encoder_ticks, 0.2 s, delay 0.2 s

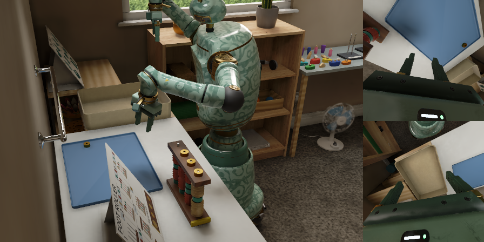R joints 143 31 -82 110 -94 129 -140, 351 -101 411, 1 -1 -100, -1 100 -1, 110. L joints 106 85 -81 105 136 -110 -78, 458 438 220, 14 -19 -97, 68 -69 24, 45. Torso joints 235. Base. Camera 522 1743 933, -14 -87 -47, -99 16 1
3672,2397,1112,3299,984,3512,454,110,3250,3014,1132,3245,3601,797,1156,45,235,0,0,2048

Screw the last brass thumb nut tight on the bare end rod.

3673,2397,1113,3298,984,3514,453,110,3263,2892,1021,3197,3493,1023,1369,45,234,0,0,2048
